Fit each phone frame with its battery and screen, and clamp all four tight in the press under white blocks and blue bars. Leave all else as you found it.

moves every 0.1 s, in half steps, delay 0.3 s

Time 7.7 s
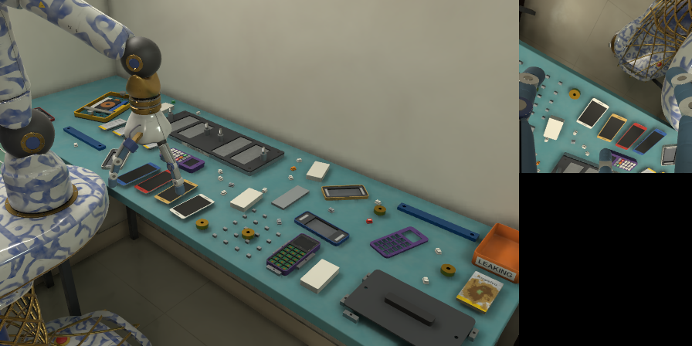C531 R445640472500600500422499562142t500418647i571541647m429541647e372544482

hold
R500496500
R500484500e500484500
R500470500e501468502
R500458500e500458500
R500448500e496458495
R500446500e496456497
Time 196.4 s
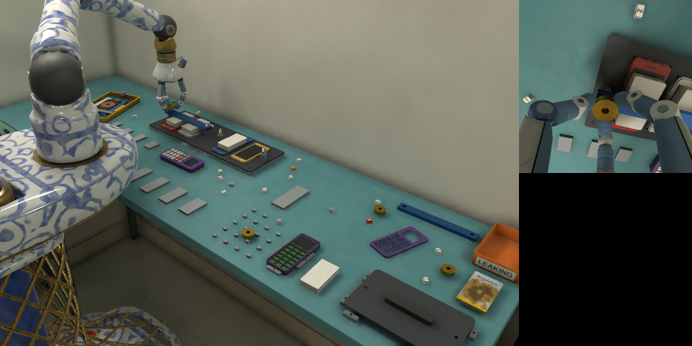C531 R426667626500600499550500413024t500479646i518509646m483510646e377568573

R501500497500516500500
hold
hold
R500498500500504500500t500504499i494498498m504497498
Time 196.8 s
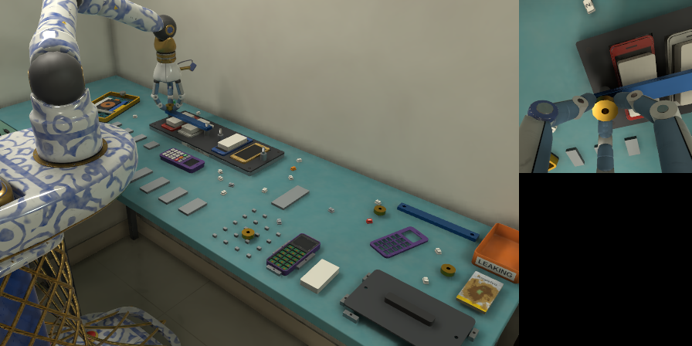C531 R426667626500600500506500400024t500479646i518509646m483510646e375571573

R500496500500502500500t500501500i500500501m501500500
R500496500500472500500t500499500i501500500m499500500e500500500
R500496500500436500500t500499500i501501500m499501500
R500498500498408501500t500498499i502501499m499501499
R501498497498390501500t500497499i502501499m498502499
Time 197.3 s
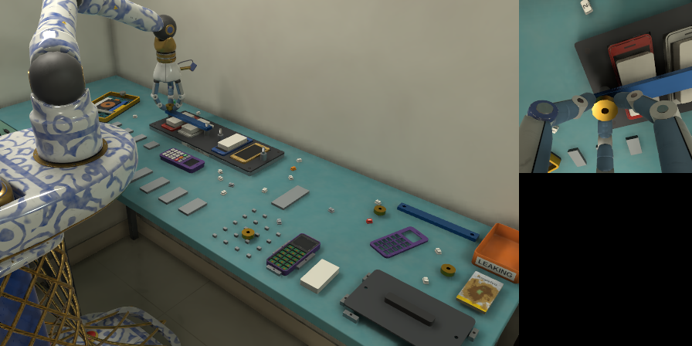C531 R426667626500600500507500400027t500478647i519510647m482510647e375571573

R500498500501382502500t500497500i503501500e520476495
R500500500501380502500t500498500m497502500
R500500500501380502500i501501500
R500500500500382500500i501501500m498501501e525480497
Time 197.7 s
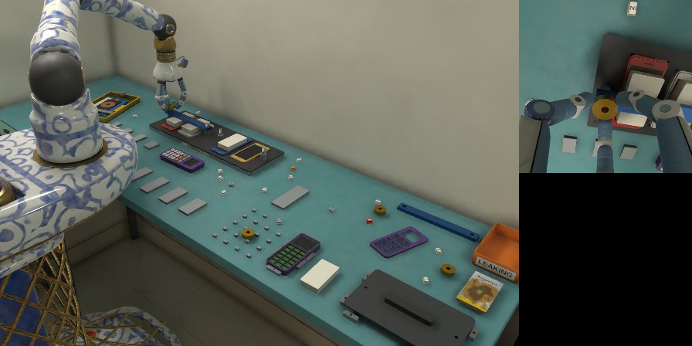C531 R426666626500600499561499421030t500476646i520511646m481511646e377568573

R500498500500382500500
R500498500500382500500i500501500
R500498500499380503500i500501500e528482493
R500500500499380503500
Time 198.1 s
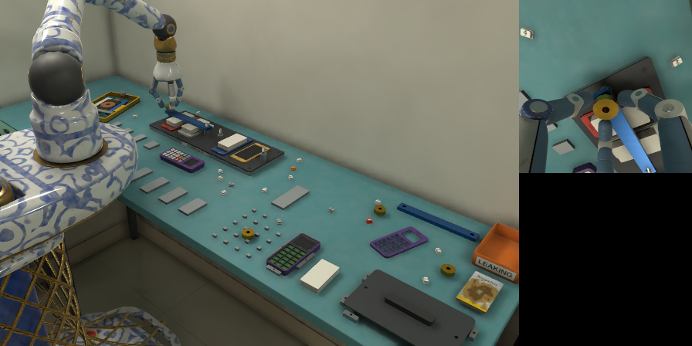C531 R426667626500600499600500497035t500474646i522512646m478512646e382563572

R500500500500382500500
R500498500500382500500
R500498500500380500500e531486494
R501500502499382503500
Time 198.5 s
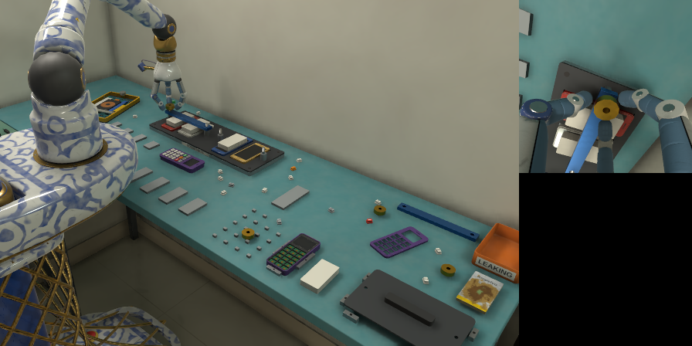C531 R426667626500600499567501575036t500474646i523513646m477513647e388559570

R500500500499380503500
R502500499500380500500e532490493
R502498499500382500500
R500500500500384500500
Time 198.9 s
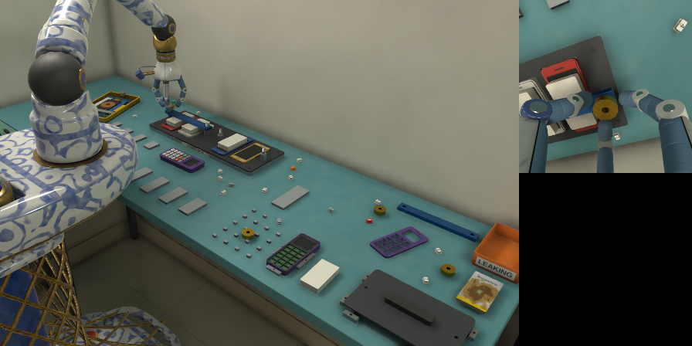C531 R426667626500600499486501599036t500474646i523513646m477513647e395556569

R500500500500382500500
R500498500500382500500e531494492
R500498500500382500500
R500500500499382503500t500502500i498499500m503499500
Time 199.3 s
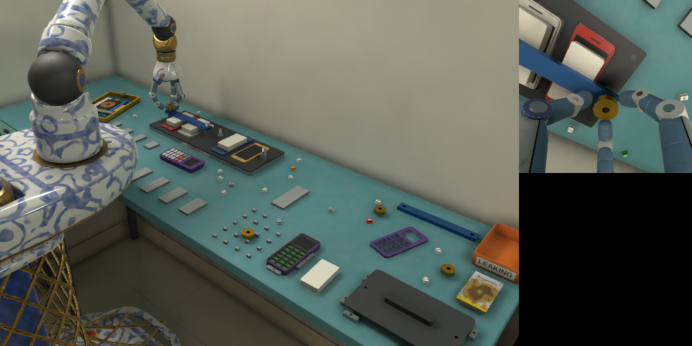C531 R426667626500600499415501553036t500474646i523513646m477513647e403553567

R502500499498382501500t500504500i496498500m505498500e534500492
R502500499500384500500m505498500
R500500500500402500500t500504501i496498500m505497500
R500500500501428502500t500504501i496497500m505497500
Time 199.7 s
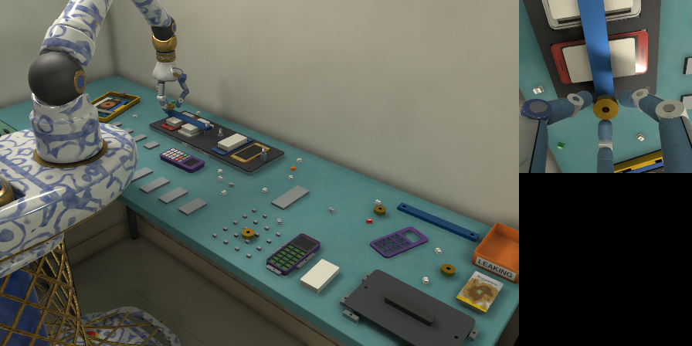C531 R426667626500600499405500469036t500474646i522513646m477513647e410553565

R500500500500486500500t500505500i500499500m501500499e515500495
R502500499500542500500t500504499i495497498m506498498
R502500499500586500500t500510495i486492493m516492492
R499500498500610500500t500517491i477488487m524486486
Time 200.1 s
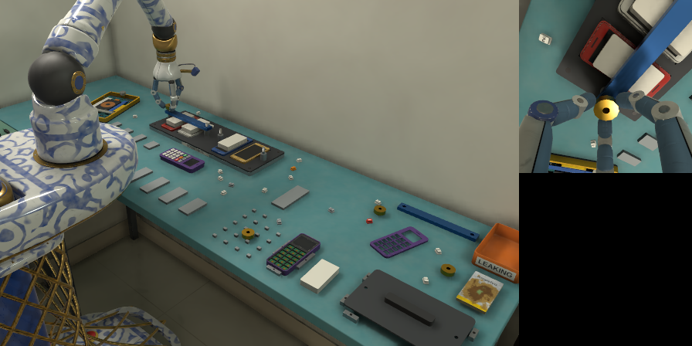C531 R426667626500600499450499413027t500479647i519511647m481510648e417553564

R499500498500616500500t500519490i474487485m526485484
R499498498500618500500m525486484
R499498498500618500500e458500509
R499498498499618498500i475488485
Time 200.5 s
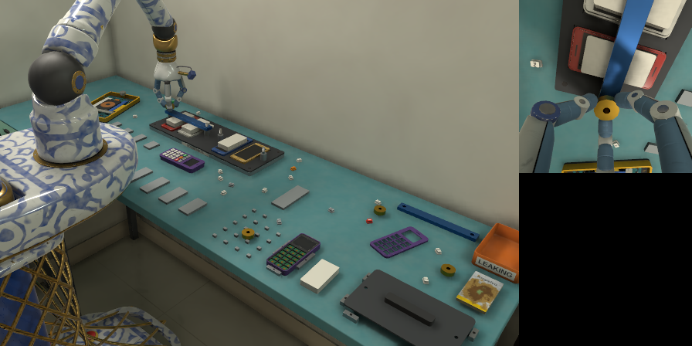C531 R426667626500600499413499451024t500481646i519510646m482510647e414553565

R497498499499620498500
R497498499500618500500
R498498501500620500500
R498498501499618498500
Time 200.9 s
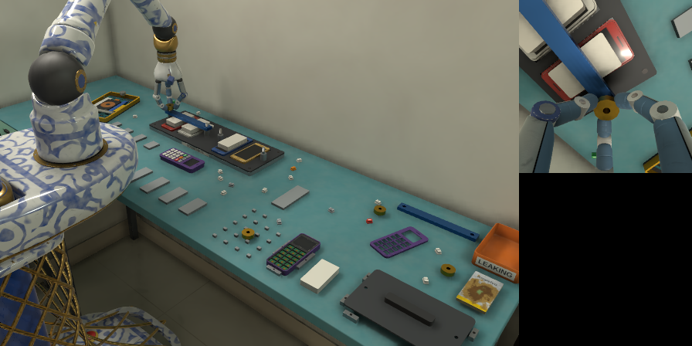C531 R426667626500600499407500536023t500481646i518510646m482508647e406553567

R498498501499618498500m526489485e460510508
R498498501502618499500
R500498500502618499500
R500498500500620500500
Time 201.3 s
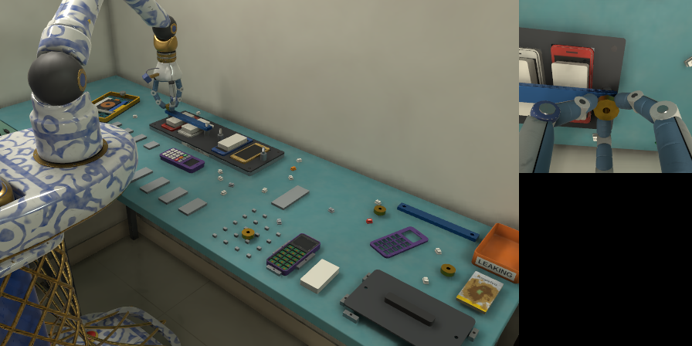C531 R426667626500600499467501595023t500481646i518510646m482508646e399554568

R500498500499618498500e464520508
R500498500499618498500
R500498500499618498500
R500498500500620500500
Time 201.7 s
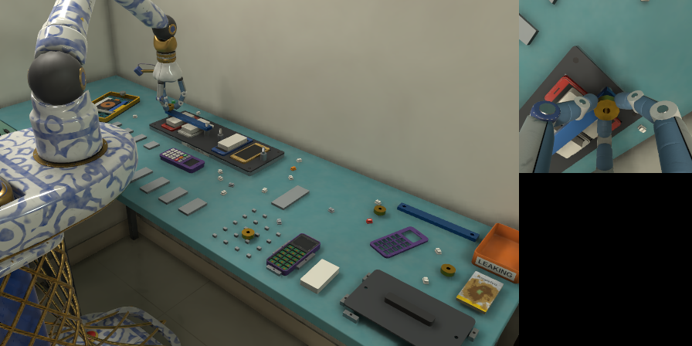C531 R426667626500600499561501579023t500481646i518510646m482509647e390558570

R502498499502618499500e468522507
R502498499501618497500
R502498499499620498500i474489485
R502498499499620498500
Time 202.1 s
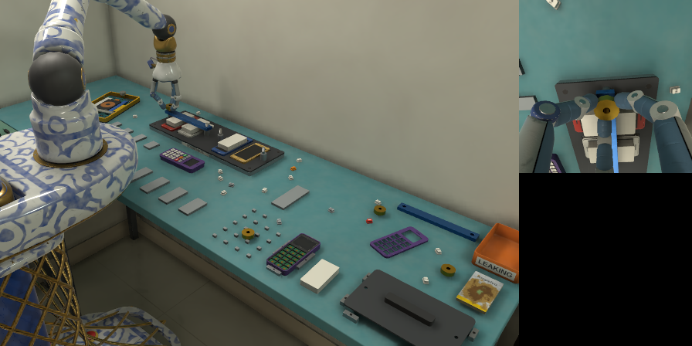C531 R426667626499600499600501505023t500481646i518510646m482509647e383562572

R501498497499618498500
R503498496499616498500
R503498496500600500500e482520504
R503498496500576500500
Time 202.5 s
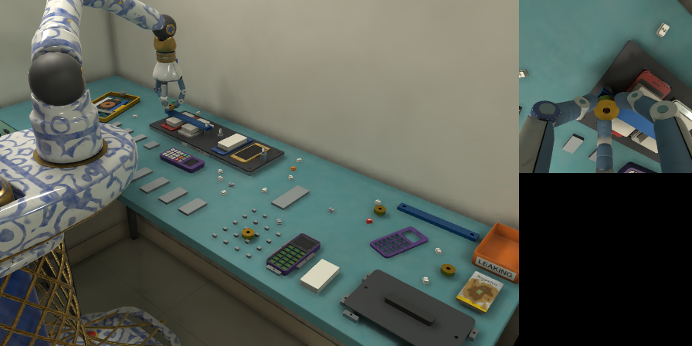C531 R426667626500600499575500434023t500481646i518510646m482509647e379566572

R500498496499544498500
hold
R500498496500502500500i474489485m526490485
hold
